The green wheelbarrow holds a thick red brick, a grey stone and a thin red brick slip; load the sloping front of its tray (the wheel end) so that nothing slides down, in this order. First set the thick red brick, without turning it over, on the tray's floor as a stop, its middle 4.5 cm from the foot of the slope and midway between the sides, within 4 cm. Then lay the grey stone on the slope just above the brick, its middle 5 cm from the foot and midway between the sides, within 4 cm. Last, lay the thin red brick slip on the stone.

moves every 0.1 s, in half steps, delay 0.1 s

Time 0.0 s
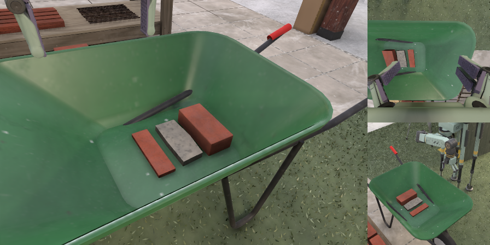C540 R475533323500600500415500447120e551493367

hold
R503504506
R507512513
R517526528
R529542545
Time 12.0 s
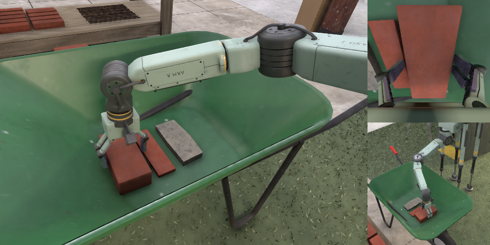C540 R468635372500600500413500451106e556552377

R520438514500498500500
R537458526500496500500
R561482542
R580500554
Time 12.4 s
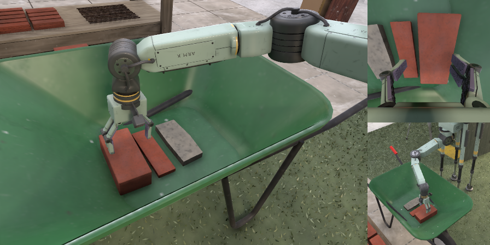C540 R476626377499600500414500450098e565546383

R589510559500498498500
R591512560500496498500
R589512559500496500500
R589518559500496500500e582510517
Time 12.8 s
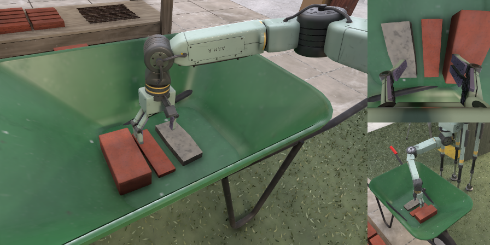C540 R494628389499600500415500448098e583546390

R576532550
R556544536
R535544524
R518530514
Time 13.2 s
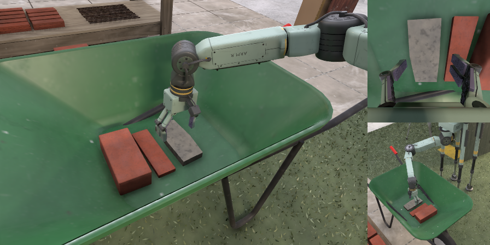C540 R507636398499600500415500447098e594550391

R508516503
R504506502
hold
hold
R498508500
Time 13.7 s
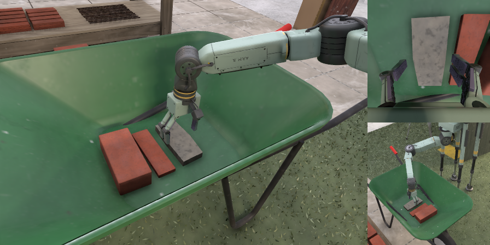C540 R508638398500600500415500447098e595551391

R498516500
R500526500
R500528500
R500526498
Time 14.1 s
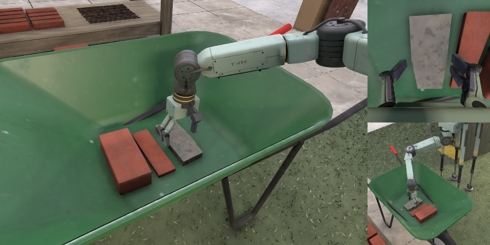C540 R508642398500600500415500447098e594553390

R500520498
R500512500
hold
hold
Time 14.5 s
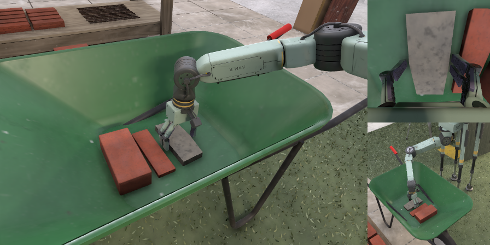C540 R508645398500600500415500447098e593554390

R500498500500500500460
R500500500500500500460
R500500500500500500460
R500500500500500500460
R500500500500500500460
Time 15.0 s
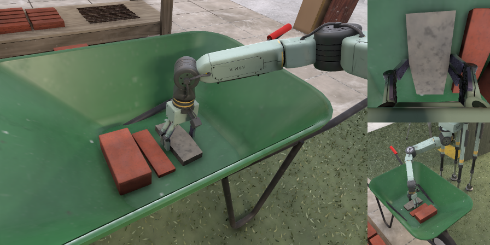C540 R508645398500600500415500447083e593554390

R502500500500500500490
R502500500500500500490
R502500500500500498490
hold
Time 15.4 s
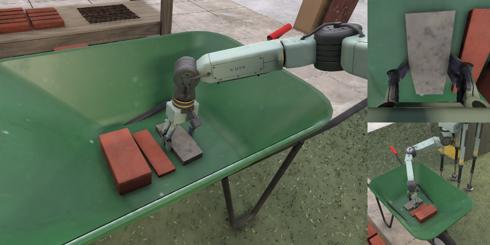C540 R508645398500600500415500447082e593554390

R500500500
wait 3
R500492500
R500482500
R498460500
R498444500
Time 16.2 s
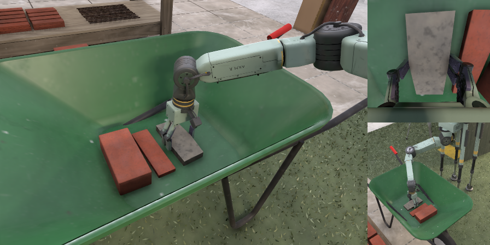C540 R508643398501600500415501447082e593552390

R500434502
R500436500
R500452500
R500472500
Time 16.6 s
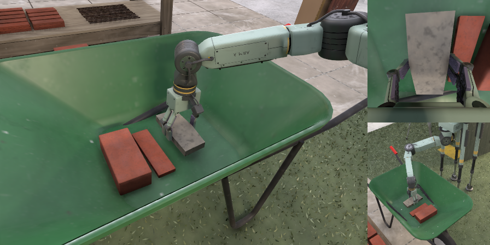C540 R508631398500600500415500447082e595546392

R500486500
hold
hold
R500496502
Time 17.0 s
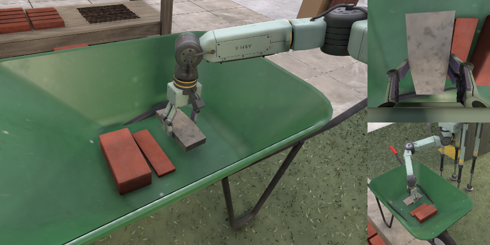C540 R508629398501600500415500447082e595545392

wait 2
R487492493498500504500
R474490485497500508500e494512499
R451486471493500513500
R431482459490500517500
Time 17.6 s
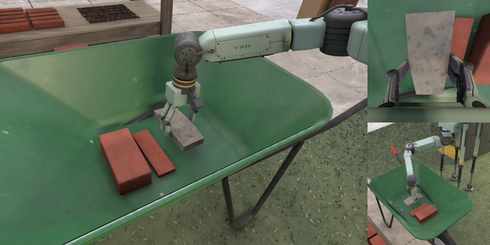C540 R504628396497600498415497447082e594547392

R414476449486500522500
R407476444486500524500
R408476446486500524500
R403474442485500526500
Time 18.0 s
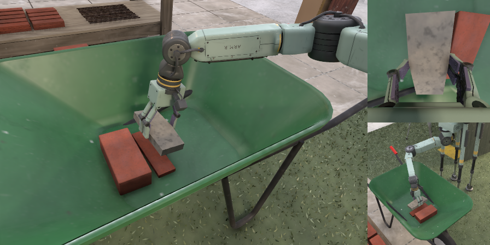C540 R487624386482598489417479448082e586551390

R403474442485500526500
R405478442486500524500
R405478442487502526500
R407480442487502526500
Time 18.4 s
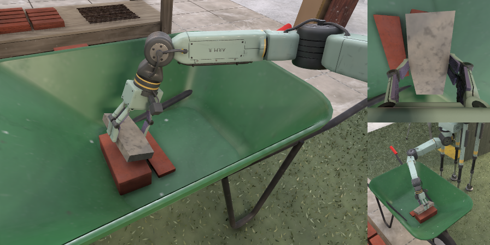C540 R467620374466592479422460451082e576555386

R414490447486500524500
R423506454488500519500
R444530468
R463546478
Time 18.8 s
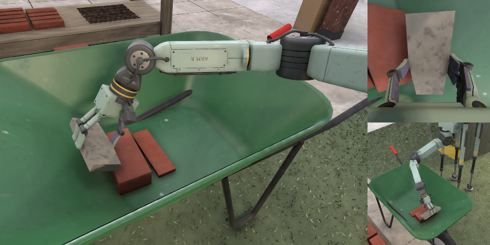C540 R449621363454584471429445456082e567561380

R481544488500500502500
R487532491
R489518495
R491518495500500502510
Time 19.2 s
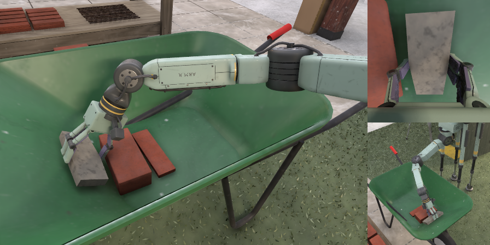C540 R445629360453583471429445456082e563565377

R496510496500500502506
R498502498
hold
hold
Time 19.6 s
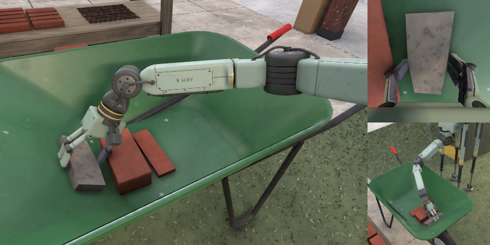C540 R444631359452583471430444456089e562565376

hold
R500496502502500498500
R502494502502500496500
R511482505502500496500
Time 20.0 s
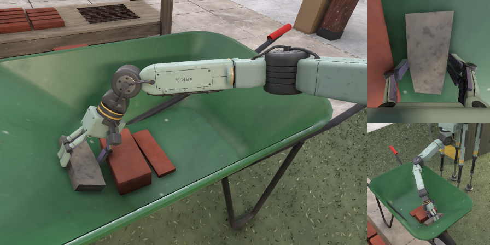C540 R444631360453584471429445456089e562565376

R519468510503500494500e513484513
R530450521507500489500
R541444526508500485476
R556458534510500483500
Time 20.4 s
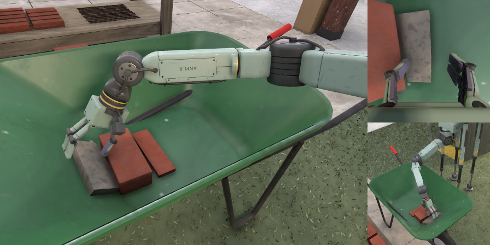C540 R450622363458588475426452454088e565559380

R571480541510500481500
R582506547512500479500
R588522553512500479500
R590530553512498479500
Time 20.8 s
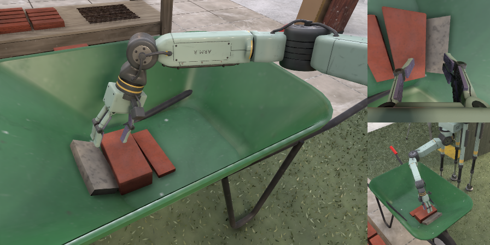C540 R466621373471594483420466451065e574553386

R592532554512498479500
R588532553512500479500
R582534549510500479500
R564546537508500483500
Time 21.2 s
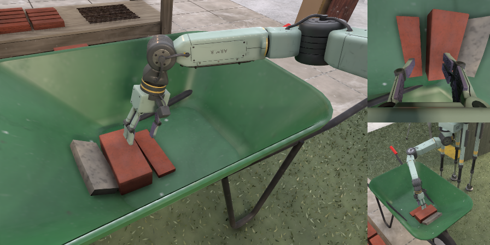C540 R484628384485598491416482448065e582551389

R541552524505500489500
R519548510503500494500
R506534503
R498518498
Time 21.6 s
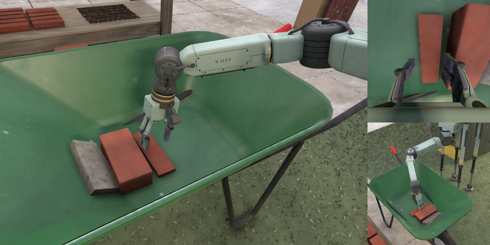C540 R490637387490599493416488448065e583553389

hold
R500500500
hold
R500500500
R496508498
R494516497e495514494
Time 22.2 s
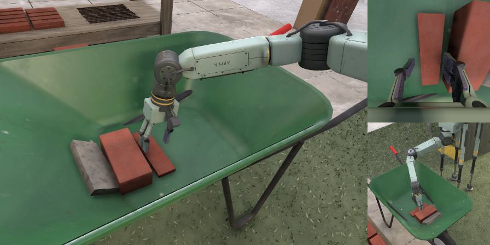C540 R489638387490599494416488448065e583554388

R494524497e493520493
R496526496
R496524496
R498518498
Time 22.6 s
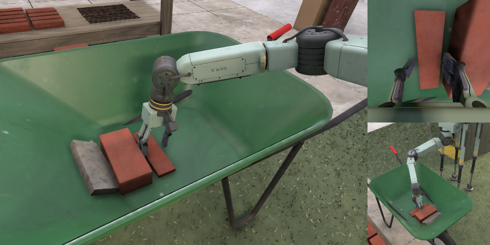C540 R488643386490599494416488448065e581558387

R500510500
hold
R500500500
R500500500500500500460
R500500500500500500460
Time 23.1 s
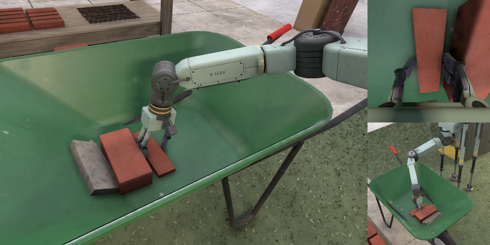C540 R488645386490599494416488448065e581558387

R500500500500500500460
R500500500500500500460
R500502500500500500490
R500502500500500500490
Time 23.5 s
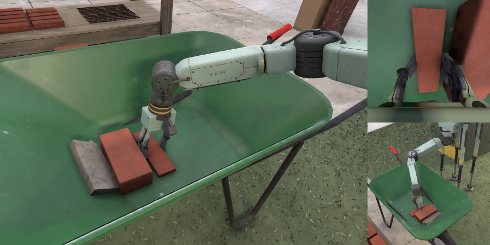C540 R488645386490599494416488448057e581558387

R500502500500500500490
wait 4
R502492502
R502482502
R502460504
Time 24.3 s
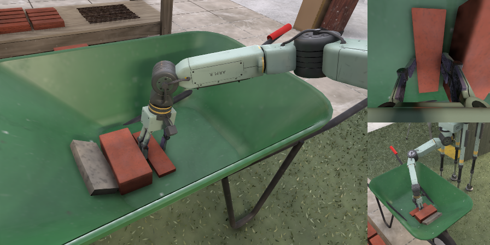C540 R488644386490599494416488448057e581557387

R504444504
R507432505
R506436503
R504452504
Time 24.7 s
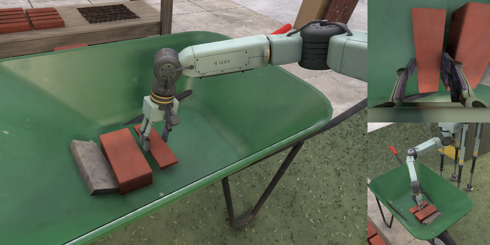C540 R489633387489599494416488448057e584551389

R502470502
R500486500
hold
hold
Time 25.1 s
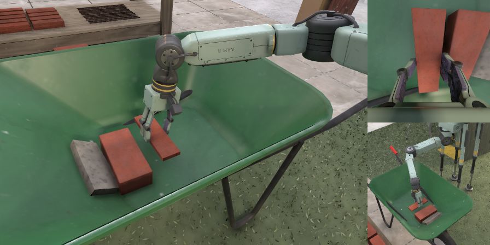C540 R490627387490599494416488448057e585549390

R489494493496500504500
R476492483495500511500
R454486467490500519500
R437482455485500526500
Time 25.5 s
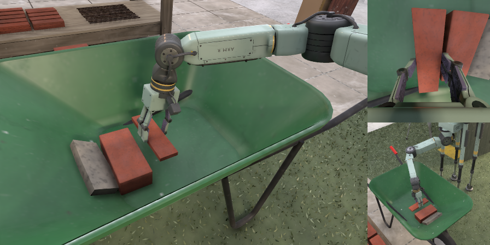C540 R486627385485598491416483448057e585551389

R424474448481500530500
R424474448481500532500
R424470450482500534500
R427470454482500534500e494546483
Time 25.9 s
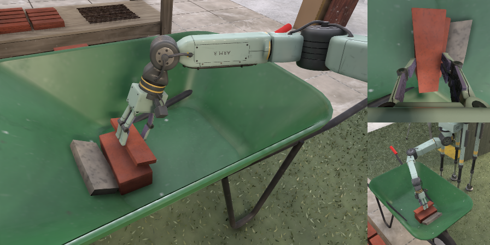C540 R469621373462590477424456452057e582557387

R429478453484500534500
R435494459485500530500
R448520467
R461538478497500506500
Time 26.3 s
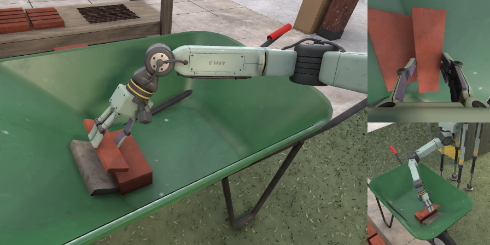C540 R457619365446578468434438458057e579566383

R474540485
R483532490
R485522494500500502500
R489518493500500502510
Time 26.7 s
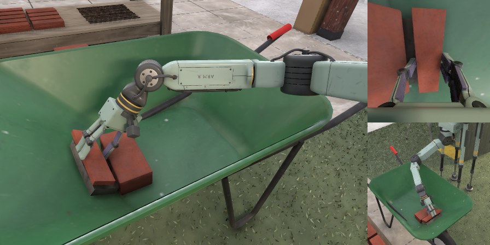C540 R451627362446578468435437458057e574569380

R494510497500500500507
hold
hold
hold
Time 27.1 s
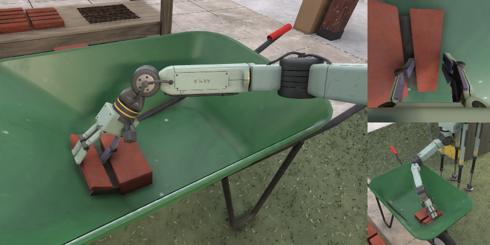C540 R450629361446578468435437458065e573570379

hold
R500502500505500489500
R498502500512500481500
R498498500514500478500
R504492502512500483500
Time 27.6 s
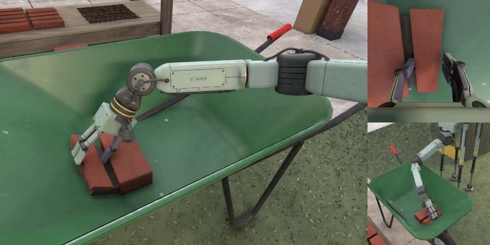C540 R450629361454585473429447454065e568564379

R513474507507500489500
R521452512505500491500
R532430519505502491500
R536410520505500487536
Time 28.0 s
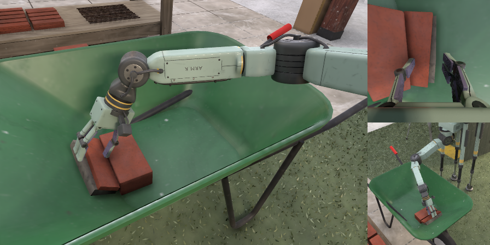C540 R453622363460589477425454452064e568557382

R530398519504500485500
R521392512506500485500
R513394507506500485500
R506404503505500487500
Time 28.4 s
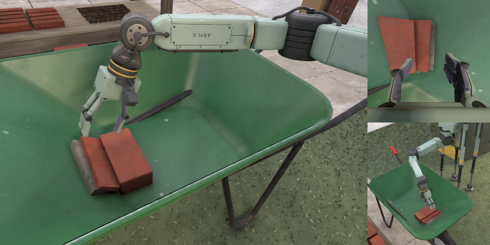C540 R459601366468593481421463451082e568542386

R502430502503500490500
R502456500503500494500
R500478500
hold
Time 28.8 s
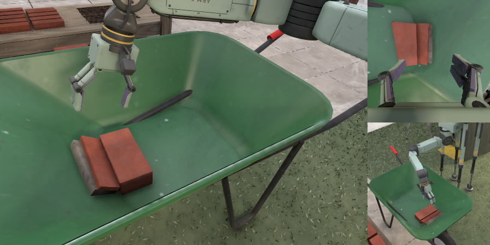C540 R460587366473595484419469450100e566534385

hold
hold
hold
hold
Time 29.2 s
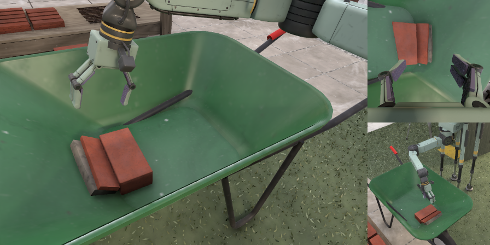C540 R459587366473595484419469450100e566534385

hold
hold
hold
hold
